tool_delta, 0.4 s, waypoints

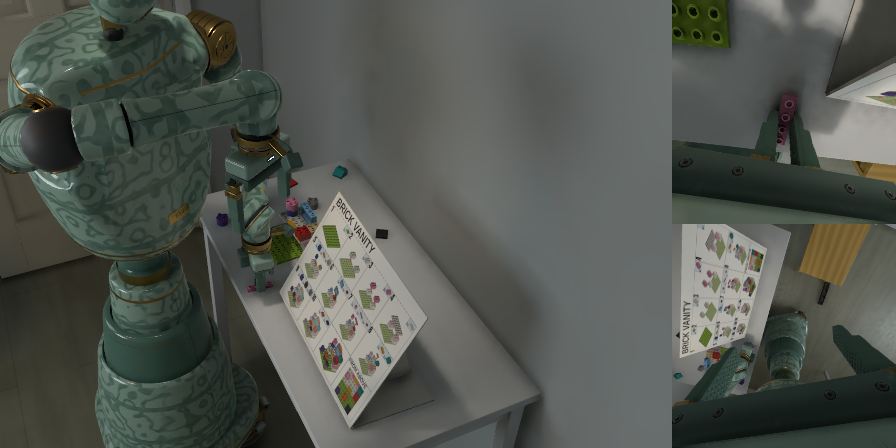R -111 790 1004, 0 100 0, -56 0 -83, 110. L -164 1288 1337, 0 100 1, 33 1 -94, 15. Base. Camera 1302, 1 63 77, 100 -2 0

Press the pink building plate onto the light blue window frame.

R500500500 L516486404499500502485 B500500500
